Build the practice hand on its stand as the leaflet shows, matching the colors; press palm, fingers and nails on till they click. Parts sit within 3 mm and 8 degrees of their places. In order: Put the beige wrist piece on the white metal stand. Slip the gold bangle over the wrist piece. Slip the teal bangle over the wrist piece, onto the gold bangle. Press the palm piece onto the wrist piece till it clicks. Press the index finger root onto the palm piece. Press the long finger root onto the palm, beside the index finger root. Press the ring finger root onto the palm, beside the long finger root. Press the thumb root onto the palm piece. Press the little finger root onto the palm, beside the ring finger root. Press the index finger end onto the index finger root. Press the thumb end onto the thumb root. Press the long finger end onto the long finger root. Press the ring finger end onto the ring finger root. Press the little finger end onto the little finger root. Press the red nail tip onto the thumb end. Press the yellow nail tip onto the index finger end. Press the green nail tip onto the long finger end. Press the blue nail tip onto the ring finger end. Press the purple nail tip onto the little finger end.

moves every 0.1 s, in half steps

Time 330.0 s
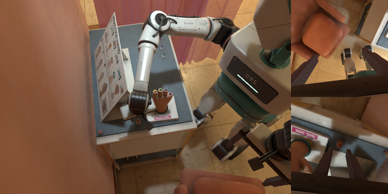C563 R493729337494598517406500466037e514651399 L580671277500600500441500581128e652620267

hold
hold
R500512500
R500526500500498500500
R501546502
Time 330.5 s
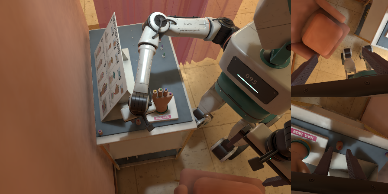C563 R493733337494598517406500465037e513653399 L580671277500600500441500581128e652620267

R501556502500498500500
R500546500
R500530500500500500471
R502514499
hold
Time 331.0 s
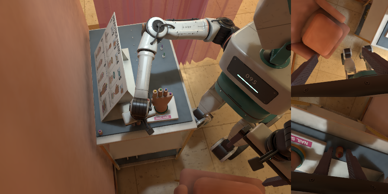C563 R493743338494598517406500465037e512658398 L580671277500600500441500581128e652620267

hold
hold
hold
R500498500
R500488500
R500472500498498501500
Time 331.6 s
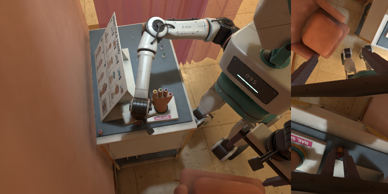C563 R493741338494598517406500465019e512657398 L580671277500600500441500581128e652620267

R500450496497494499500
R502430490499486498500
R502416486499462498500e513462501
R504412483498440496500e513462505
R506412484498430496500e511466510
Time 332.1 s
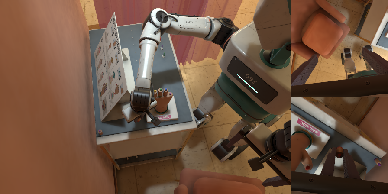C563 R494722335491599512420500440019e515649400 L580671277500600500441500581128e652620267

R505412491497428499500
R508414503498428501500
R513422519500428500500
R521450543501428502500
R527480562502430504500
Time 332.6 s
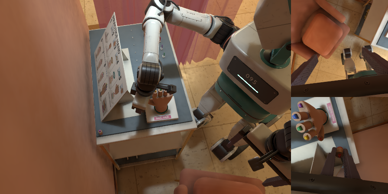C563 R497701338485599502478499402019e516642411 L580671277500600500441500581128e652619267

R531508565502442504500
R530528554503456501500e498514569
R524530535503476501500
R516522521502492499500
R507512510
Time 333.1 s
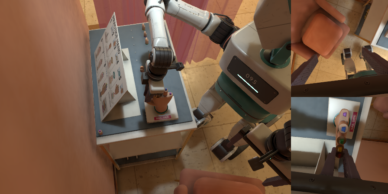C563 R504706351482598497513500401019e515645427 L580671277500600500441500581128e652619267

hold
hold
hold
R500510500
R500518500
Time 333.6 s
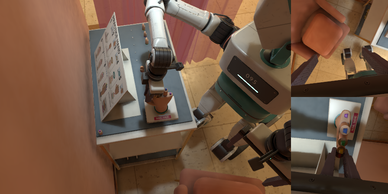C563 R505707351483599498513500401019e515646428 L580671277500600500441500581128e652619267

R500518500
R500516500
R500518500
R500520500
R500518500
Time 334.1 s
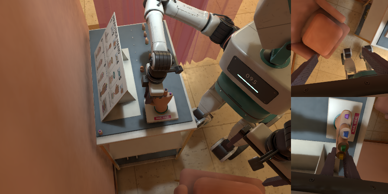C563 R504711351483598497512500401019e514648428 L580671277500600500441500581128e652619267

R500524500
hold
hold
R500514500
R500504500
R500500500
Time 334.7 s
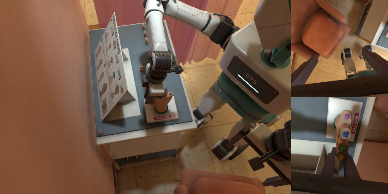C563 R504712351482598498512500401019e514648428 L580671277500600500441500581128e652619267

R500494500
hold
hold
hold
R500494500500500500511
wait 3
